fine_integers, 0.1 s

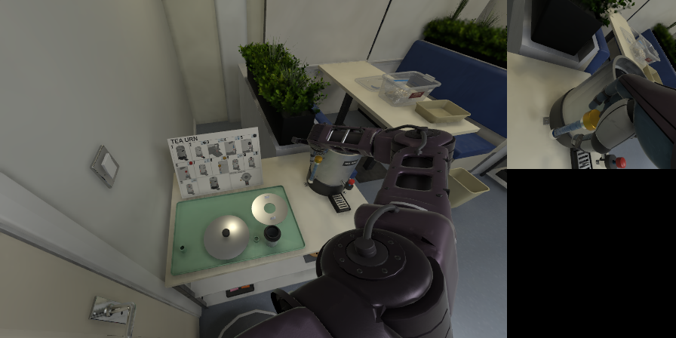R 412 -586 263, -4 -2 -100, 43 -90 0, 27, tips 13 13 104, 12 67 106, 5 37 63, -8 34 56, -18 32 50. Base. Head -37 48. Camera 113 -52 809, 54 -41 -74, -60 -80 0
41203,-58610,26301,30566,6962,-691,2651,1281,1267,10447,1246,6678,10552,530,3677,6262,-846,3403,5565,-1783,3246,5018,0,0,0,-6495,8313

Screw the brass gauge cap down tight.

40885,-59529,26282,29663,9314,-1288,2714,1276,1217,10449,1238,6709,10553,531,3679,6296,-850,3405,5599,-1798,3253,5022,2,11,5,-6470,8313
